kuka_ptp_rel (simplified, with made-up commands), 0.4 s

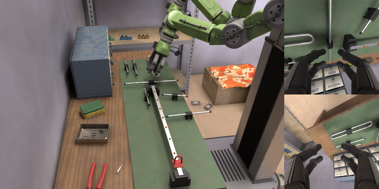R joints 42 -13 6 134 141 130 27, 362 -402 211, 39 -16 -91, 38 92 0, 50, tips 18 -33 146, 18 33 147, -18 33 147, -18 -33 147. L joints -55 18 20 54 121 103 108, 472 -158 97, 43 18 -89, 4 98 22, 30, tips 19 23 146, 18 -23 146, -18 -23 147, -18 23 146. Torso joints 792. Base. Camera 660 844 683, -11 -80 -58, -99 14 -1

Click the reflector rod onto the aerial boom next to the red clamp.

R: PTP_REL {A1 0.04, A2 0.06, A3 -0.01, A4 -0.07, A5 0.03, A6 -0.01, A7 -0.02}
R: GRIP(50.4)
L: PTP_REL {A1 0.01, A2 0.40, A3 -0.33, A4 -0.46, A5 0.19, A6 -0.46, A7 0.36}
L: GRIP(29.6)
